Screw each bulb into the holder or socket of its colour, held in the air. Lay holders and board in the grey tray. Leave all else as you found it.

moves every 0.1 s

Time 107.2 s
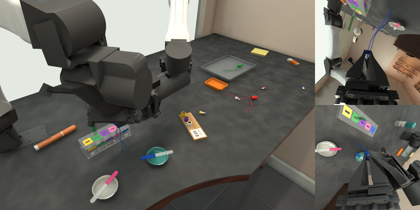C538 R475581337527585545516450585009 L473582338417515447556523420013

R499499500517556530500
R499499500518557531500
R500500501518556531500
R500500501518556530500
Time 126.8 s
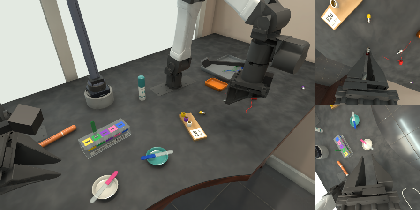C538 R460574299542586530531517407023 L554598373501600495553504585009

L443500468500524500500
L443500469500523500500
L441500469500524500500
L440501470500524500500
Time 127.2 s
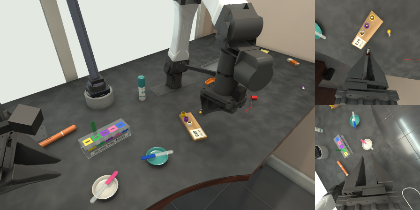C538 R460574299542586530531517407023 L532598361498600494576506564009

L439500472500524499500
L437500474501525499500
L435501475501526500500
L433504476501526500500
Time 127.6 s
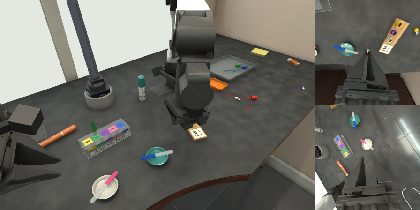C538 R460574299542586530531517407023 L508598350496600494593506536009

L433507479500527500500
L433511481500527500500
L438519484500525500500
L447525488501521500500
